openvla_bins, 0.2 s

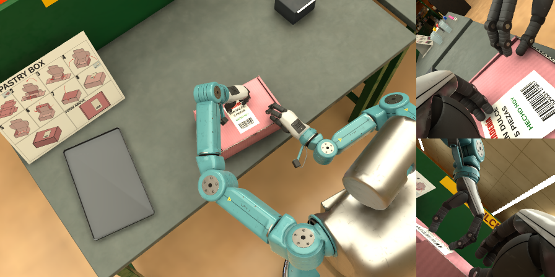R 215 -80 1580, -52 -30 80, -44 -71 -55, 14, tips 16 33 124, 21 62 125, 5 62 126. L 98 -114 1607, 3 34 94, -82 55 -18, 38, tips 14 -20 125, 21 -74 126, 4 -74 126. Base. Camera 1527, -6 -40 -91

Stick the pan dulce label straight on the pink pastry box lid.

128 128 128 128 128 128 43 128 128 128 128 128 128 128 128 128 135 140 123 128 128 128 104 128 128 128 128 128 128 128 128 128 128 128 128
